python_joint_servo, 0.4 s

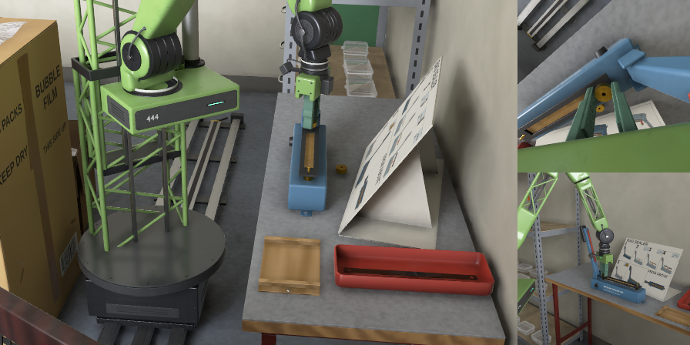R joints -14 27 130 0 23 -17, 618 141 86, -1 0 -100, -52 85 0, 25. Torso joints 560. Base. Camera 1802 -842 757, -72 51 -46, 57 82 2
arm.servo_j([-0.246, 0.473, 2.269, 0.004, 0.405, -0.305])
arm.gripper.move(0.025)
torso.move(0.560)
base.move(0.000, 0.000, 0.000)

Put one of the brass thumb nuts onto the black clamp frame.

arm.servo_j([-0.245, 0.475, 2.269, 0.009, 0.403, 0.171])
arm.gripper.move(0.036)
